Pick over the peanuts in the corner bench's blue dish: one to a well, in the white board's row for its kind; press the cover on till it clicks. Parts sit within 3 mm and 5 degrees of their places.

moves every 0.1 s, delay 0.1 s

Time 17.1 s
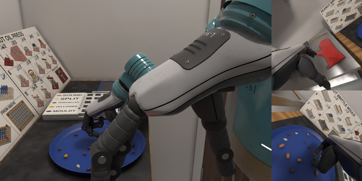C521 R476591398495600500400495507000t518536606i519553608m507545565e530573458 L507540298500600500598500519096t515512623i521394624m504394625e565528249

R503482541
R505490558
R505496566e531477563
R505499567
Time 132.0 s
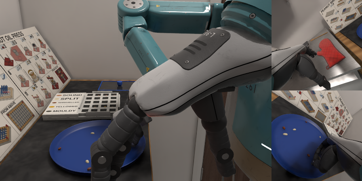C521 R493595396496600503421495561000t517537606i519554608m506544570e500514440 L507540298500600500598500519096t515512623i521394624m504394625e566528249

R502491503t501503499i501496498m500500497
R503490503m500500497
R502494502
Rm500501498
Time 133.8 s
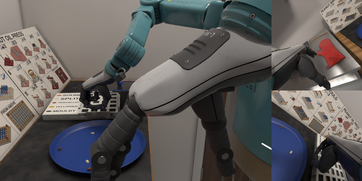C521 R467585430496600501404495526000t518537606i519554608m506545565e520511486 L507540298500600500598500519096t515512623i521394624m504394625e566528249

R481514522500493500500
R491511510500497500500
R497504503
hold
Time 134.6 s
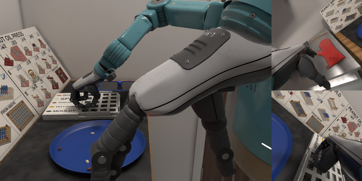C521 R458590441495600501401495514000t518537606i519554608m506545565e525514491 L507540298500600500598500519096t515512623i521394624m504394625e566528249

Rt500499500i500501500
R500500501500500500500t500498500i500502500
Rt500497500i500503500
Rt500496500i499506500m500499504
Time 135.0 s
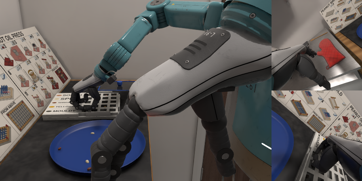C521 R458591441495600500401495513000t518536606i519554608m506545565e525514491 L507540298500600500598500519096t515512623i521394624m504394625e566528249

Rt500498500m500499505
Rm500500506
Rm500500505
R500495500m500499503
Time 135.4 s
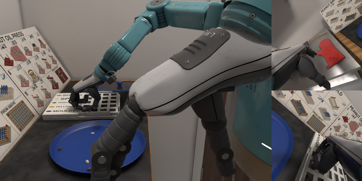C521 R458591441495600500401495513004t518533606i518560608m506544570e525514491 L507540298500600500598500519096t515512623i521394624m504394625e566528249

R501489499m500500502
R506486494m500500502
R512486487
R524490475500499500500
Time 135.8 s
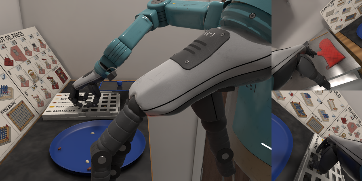C521 R459587440495600500401495513004t518533606i518560608m507543573e526513492 L507540298500600500598500519096t515512623i521394624m504394625e566528249

R534494465
R539497460500499500500
R540500459e479498479
R540502459500499500500e475499472
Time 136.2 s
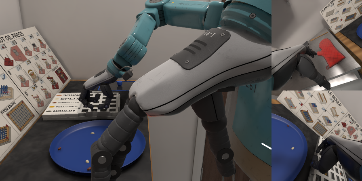C521 R472584427494600500401494512004t518533606i518560608m507543574e523513489 L507540298500600500598500519096t515512623i521394624m504394625e566528249

R538506461e474504469
R529515470500499499500e478509470
R518521481
R509516491
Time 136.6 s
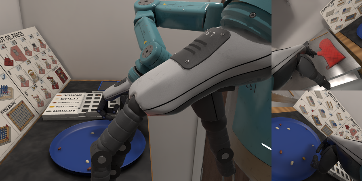C521 R487587411494600500401494511004t518533606i518560608m507543574e512514477 L507540298500600500598500519096t515512623i521394624m504394625e566528249

R503506497500499500500
hold
hold
R499508497
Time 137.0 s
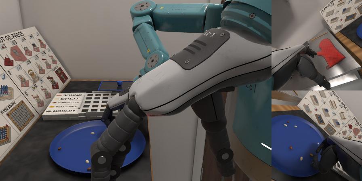C521 R489591408494600500401494510004t518533606i518560608m507543574e510517473 L507540298500600500598500519096t515512623i521394624m504394625e566528249

R498515494
R499513496
R499507499
hold
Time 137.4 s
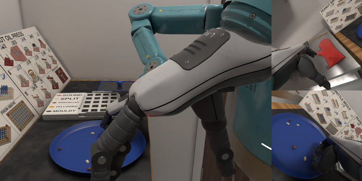C521 R488595407495600501401495510004t518533606i518560608m507543574e509520471 L507540298500600500598500519096t515512623i521394624m504394625e566528249

hold
Rt500502500i500497499
Rt500505500i501495500
Ri501495500
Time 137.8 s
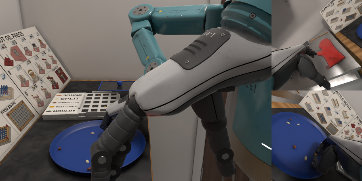C521 R488596407495600500401495510003t518534606i518560608m507543574e509520471 L507540298500600500598500519096t515512623i521394624m504394625e566528249

Ri501495500
Rt500497500i500499500
Rt500499499i500498499m500500499
Rt500501498i500497498m500500497
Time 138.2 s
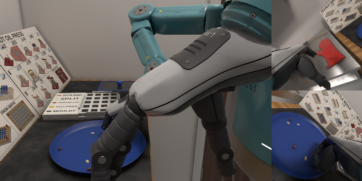C521 R488596407495600500401495510000t518537606i519555608m507543574e509520471 L507540298500600500598500519096t515512623i521394624m504394625e566528249

R500499500
R500496500t500503499i500497498m500500497
R500494501m500500497
R501492503m500500497
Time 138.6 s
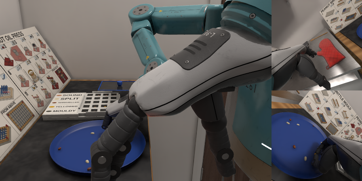C521 R488595407495600500401495510000t517536605i519554607m507544571e509520471 L507540298500600500598500519096t515512623i521394624m504394625e566528249

R501491504m500500497
R501491504m500500497
R500494502m500500497
hold
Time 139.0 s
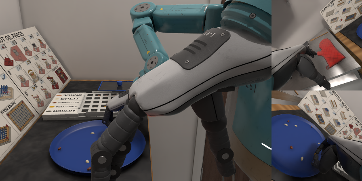C521 R489592408494600500401494510000t517536606i519554607m507544567e510518474 L507540298500600500598500519096t515512623i521394624m504394625e566528249

Rm500501498
hold
R500498501
R495488508e506490509
R487479517e513482519
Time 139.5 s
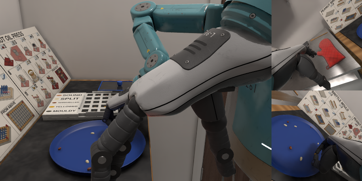C521 R489591409495600500401495510000t517536606i519554607m507545565e511518474 L507540298500600500598500519096t515512623i521394624m504394625e566528249

R475482531
R465490544
R460496551
R459499552e530499528
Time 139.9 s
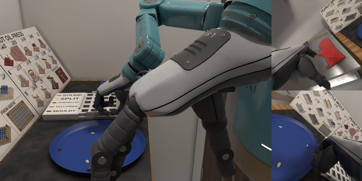C521 R479584421495600500401495510000t517536606i519554607m507545564e520513486 L507540298500600500598500519096t515512623i521394624m504394625e565529249

R460502551
R461505549
R471511539
R481514525
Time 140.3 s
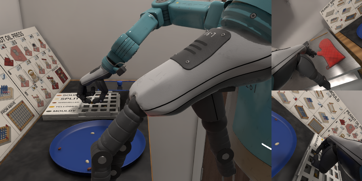C521 R462585443495600500401495510000t517536606i519554607m507545564e531513496 L507540298500600500598500519096t515512623i521394624m504394625e566528249

R491510511
hold
hold
hold
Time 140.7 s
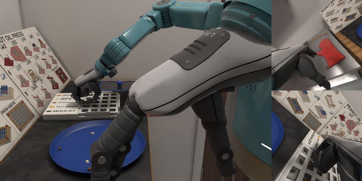C521 R457589449495600500401495510000t517536606i519554607m507545564e532515496 L507540298500600500598500519096t515512623i521394624m504394625e566528249

hold
R500502500
R500504500i500498499
R500504500t500501500i500499500
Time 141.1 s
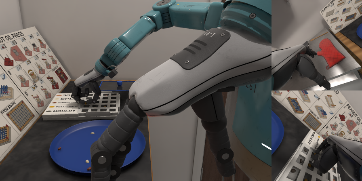C521 R457590449495600500401495510000t517537606i519554607m507545564e532515496 L507540298500600500598500519096t515512623i521394624m504394625e566528249

Rt500499500i500501500
Rt500498500i500502500
Rt500497500i500503500
Rt500497500i499505500m500499503
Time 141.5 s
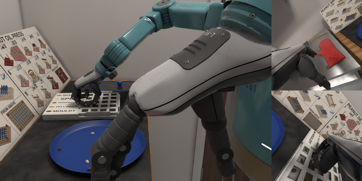C521 R457590449495600500401495510000t517535606i519555607m507545564e531515496 L507540298500600500598500519096t515512623i521394624m504394625e566528249

Rm500499506
Rm500499507
R500499500t500500501m500500503
R500496500i500501500m500500502
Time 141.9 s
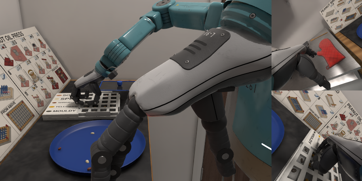C521 R457590449495600500401495510004t517533606i518560607m507543571e531515496 L507540298500600500598500519096t515512623i521394624m504394625e566528249

R501492499500501500500m499500502
R505489493500503500500
R511488484500506499500m500500502
R519490470500512499500m500500502
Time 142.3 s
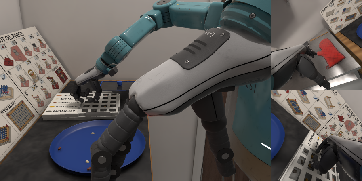C521 R459587448495600501401495513004t517533606i518561608m506543573e532514496 L507540298500600500598500519096t515512623i521394624m504394625e566528249

R527492457500517500500
R531495451501518500500
R531497451500519500500e460494456
R532499451500519499500
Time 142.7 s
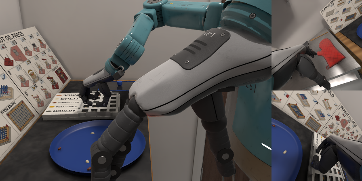C521 R470584430495600502407495536004t517533607i518561608m506543574e522513488 L507540298500600500598500519096t515512623i521394624m504394625e566528249

R532500451501519499500
R532502450501519499500
R532503450500519500500e473505432
R532505451500519500500e480495427
